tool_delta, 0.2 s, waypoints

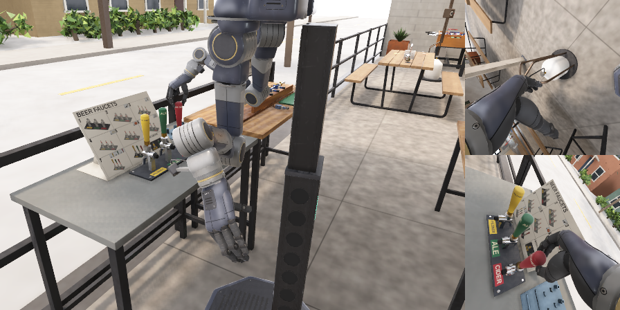R -236 438 1501, -1 100 0, -95 -1 -31, 24, tips 11 28 124, 25 68 125, 6 64 124, -10 43 56, -22 42 51. L 33 469 611, 69 69 23, 22 -49 84, 96, tips 15 12 123, 21 -106 124, 4 -106 125, -13 -107 122, -28 -104 102. Base. Camera 682, 1 42 91, 100 -3 0

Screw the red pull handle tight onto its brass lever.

R504500500500500500511t499494500i500505500m500508501r500500501l501499501 L500499500500500500500 B500500500
